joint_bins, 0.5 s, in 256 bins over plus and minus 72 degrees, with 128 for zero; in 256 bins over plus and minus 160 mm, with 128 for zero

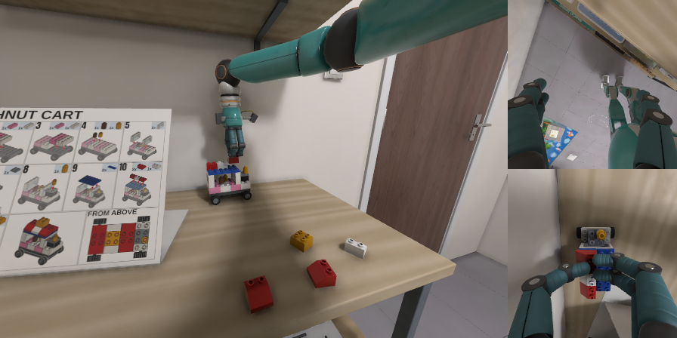R joints 93 68 -75 64 95 -88 -142, 590 -407 132, 0 -3 -100, -93 37 -1, 3, tips 0 -12 130, 12 9 131, -12 8 131. L joints 102 96 -70 128 108 -90 147, 366 292 222, 1 1 -100, 0 -100 -1, 126, tips 0 75 145, 12 -74 147, -12 -74 147. Torso joints 449. Base. Head -46 15. Camera 170 -67 238, 67 -69 -27, -72 -70 0

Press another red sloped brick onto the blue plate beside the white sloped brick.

127 127 128 128 127 129 128 0 128 128 128 128 128 128 128 128 128 128 128 128 128 128 128 128 255 128 128 128 128 128 128 128 128 128 128 128 128 128 128 128
